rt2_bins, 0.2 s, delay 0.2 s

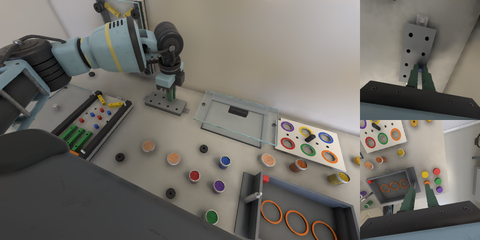R 373 -366 182, 0 0 -100, 0 -100 0, 26. L 567 222 34, 0 0 -100, 100 0 0, 11. Base. Camera 209 30 430, 55 24 -80, 40 -91 0

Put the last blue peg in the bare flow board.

0 128 128 128 128 128 128 195 118 140 153 128 128 128 239 128 128 128
